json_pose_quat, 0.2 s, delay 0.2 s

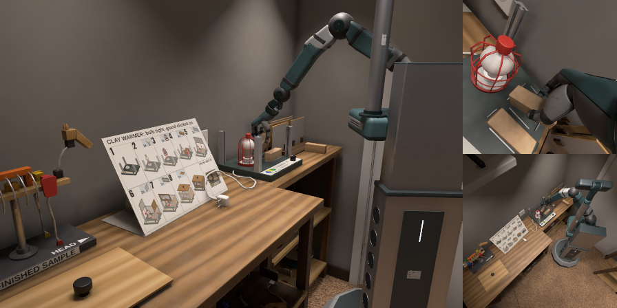R 305 541 108, -2 -11 -99, 40 91 -11, 19, tips 15 21 124, 15 65 125, 6 45 63. Base. Camera -1246 591 471, 96 5 -27, 6 -100 0
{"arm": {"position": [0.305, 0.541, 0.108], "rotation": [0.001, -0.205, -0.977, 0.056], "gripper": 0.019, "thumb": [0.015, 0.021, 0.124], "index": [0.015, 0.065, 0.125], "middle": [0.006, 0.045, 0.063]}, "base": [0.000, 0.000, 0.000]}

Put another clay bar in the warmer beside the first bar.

{"arm": {"position": [0.308, 0.540, 0.090], "rotation": [0.000, -0.213, -0.976, 0.038], "gripper": 0.005, "thumb": [0.016, 0.036, 0.120], "index": [0.017, 0.049, 0.120]}}
